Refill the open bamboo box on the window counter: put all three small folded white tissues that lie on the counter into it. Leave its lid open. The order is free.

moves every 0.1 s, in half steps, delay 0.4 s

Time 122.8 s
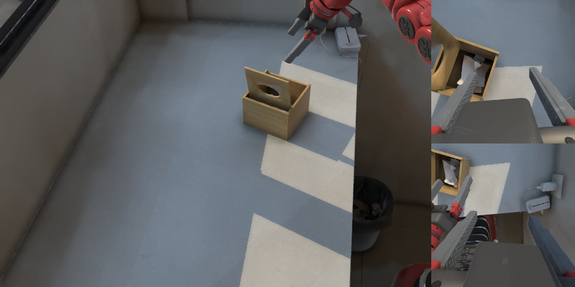C548 R553651526500600500540500592080e599589511 L533689499457587525518481597080e587630437

hold
hold
hold
hold
hold
hold
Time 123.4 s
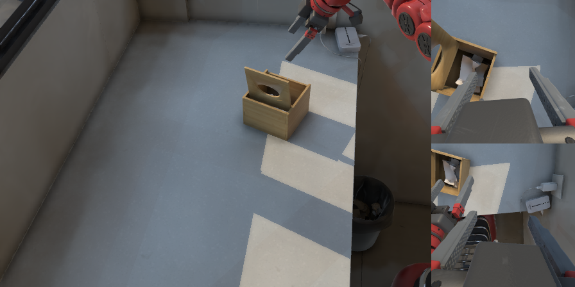C548 R553651526500600500540500592080e599589511 L533688499457587525518481597080e587629438

hold
hold
hold
hold
hold
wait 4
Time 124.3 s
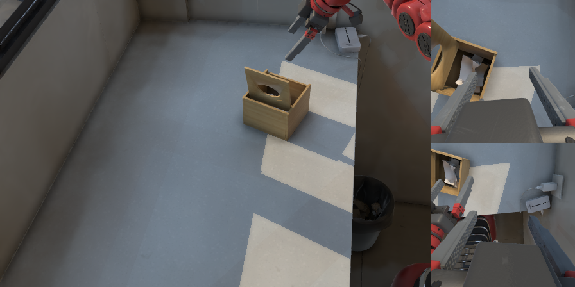C548 R553651526500600500540500592080e599589511 L533688499457587525518481597080e587629438

done
